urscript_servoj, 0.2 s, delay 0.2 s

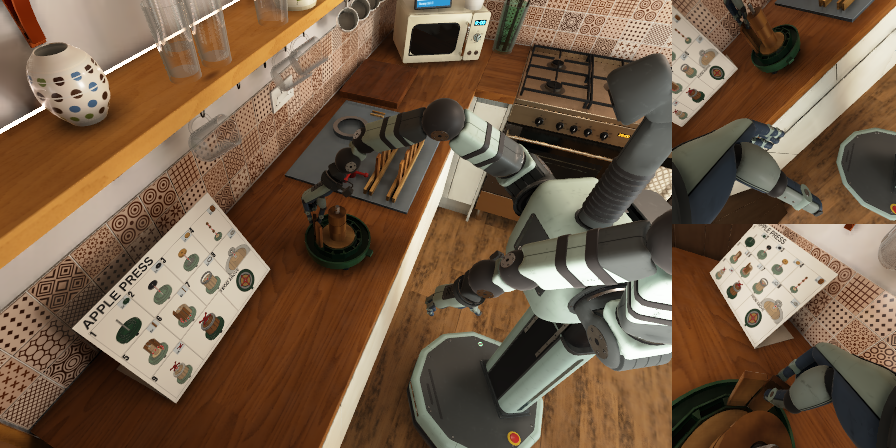R joints 130 2 -30 87 -41 -2 14, 617 -277 136, 4 30 -95, 100 -7 2, 5, tips 13 25 105, 14 47 106, 6 38 52, -8 36 46. L joints 168 3 29 139 1 -17 0, 304 54 161, -40 5 -92, -80 47 37, 81, tips 13 10 103, 18 -89 104, 3 -89 105, -11 -90 102. Torso joints 784. Base. Camera 609 457 941, -5 -66 -75, -100 9 -1
servoj([2.2670, 0.0312, -0.5217, 1.5220, -0.7178, -0.0394, 0.2462]) # right
rq_move(239) # right
set_thumb([0.013, 0.025, 0.105]) # right
set_index([0.014, 0.047, 0.106]) # right
set_middle([0.006, 0.038, 0.052]) # right
set_ring([-0.008, 0.036, 0.046]) # right
servoj([2.9336, 0.0603, 0.5053, 2.4337, 0.0135, -0.2889, 0.0081]) # left
rq_move(0) # left
set_thumb([0.013, 0.010, 0.103]) # left
set_index([0.018, -0.089, 0.104]) # left
set_middle([0.003, -0.089, 0.105]) # left
set_ring([-0.011, -0.090, 0.102]) # left
set_torso([0.784])
set_base([0.000, 0.000, 0.0000])

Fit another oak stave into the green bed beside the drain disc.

servoj([2.3467, 0.0158, -0.5332, 1.5318, -0.7196, -0.1049, 0.2837]) # right
rq_move(198) # right
set_thumb([0.013, 0.018, 0.104]) # right
set_index([0.013, 0.060, 0.105]) # right
set_middle([0.006, 0.037, 0.060]) # right
set_ring([-0.008, 0.034, 0.054]) # right
servoj([2.9354, 0.0613, 0.5056, 2.4363, 0.0133, -0.2875, 0.0084]) # left
set_base([0.000, 0.000, 0.0003])
